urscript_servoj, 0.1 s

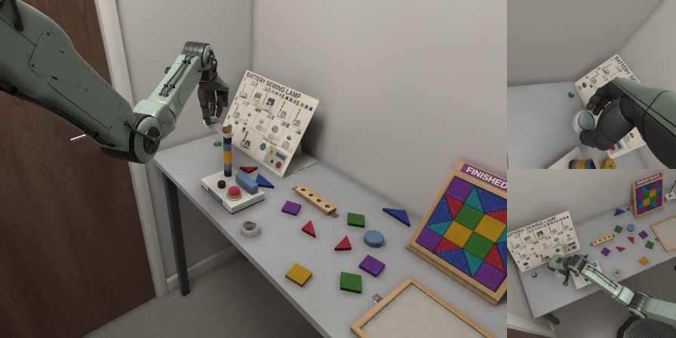R joints -14 33 78 1 -74 -2, 759 193 222, -1 0 -100, 96 27 -1, 46, tips 19 23 148, 31 89 150, 9 88 150, -13 51 70. Torso joints 837. Base. Camera -82 -475 704, 72 43 -54, 52 -85 2
servoj([-0.2448, 0.5689, 1.3565, 0.0150, -1.2861, -0.0266])
rq_move(153)
set_thumb([0.019, 0.023, 0.148])
set_index([0.031, 0.089, 0.150])
set_middle([0.009, 0.088, 0.150])
set_ring([-0.013, 0.051, 0.070])
set_torso([0.837])
set_base([0.000, 0.000, 0.0000])

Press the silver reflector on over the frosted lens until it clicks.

servoj([-0.2309, 0.5502, 1.4509, 0.0074, -1.3612, -0.0139])
rq_move(116)
set_thumb([0.020, 0.014, 0.148])
set_index([0.031, 0.099, 0.150])
set_middle([0.009, 0.098, 0.150])
set_ring([-0.013, 0.050, 0.077])
set_base([0.000, 0.000, -0.0004])
